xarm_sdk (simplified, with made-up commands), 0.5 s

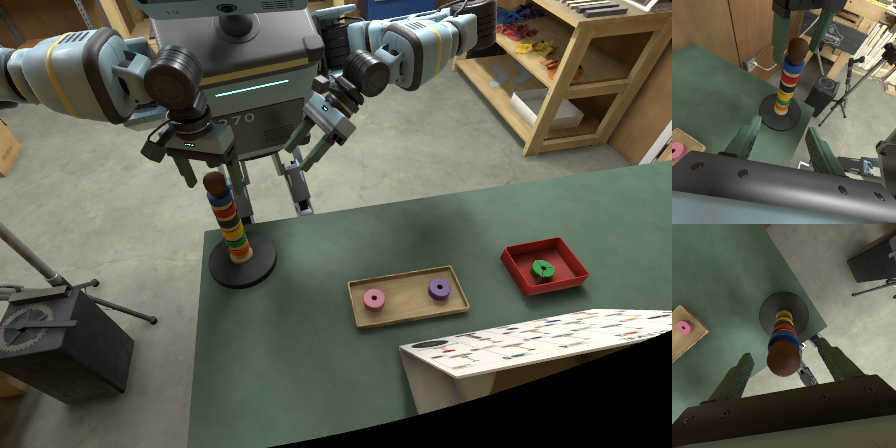R 422 -136 248, 0 0 -100, -57 -82 0, 88. L 394 36 241, 14 -78 -61, -99 -17 -1, 62. Camera 992 -92 709, -63 21 -75, 36 93 -3
right.set_servo_cartesian([421.8, -136.3, 247.9, -179.9, -0.1, -34.8])
right.set_gripper_position(678)
left.set_servo_cartesian([394.3, 36.0, 241.0, -179.3, -52.1, -80.8])
left.set_gripper_position(481)

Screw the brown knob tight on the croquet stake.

right.set_servo_cartesian([422.4, -136.2, 247.8, -180.0, -0.1, 32.6])
left.set_servo_cartesian([394.2, 36.0, 240.8, -179.3, -52.0, -80.7])
